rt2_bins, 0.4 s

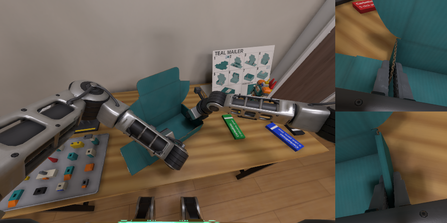R 505 -117 804, 41 29 -86, 57 -82 0, 10. L 390 78 814, 70 49 -51, 58 -81 1, 9. Base. Head 0 48. Camera 119 0 1263, 67 0 -74, 0 -100 0

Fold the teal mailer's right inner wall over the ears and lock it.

0 127 128 107 128 128 128 233 128 129 143 134 126 124 171 128 128 128 128 128
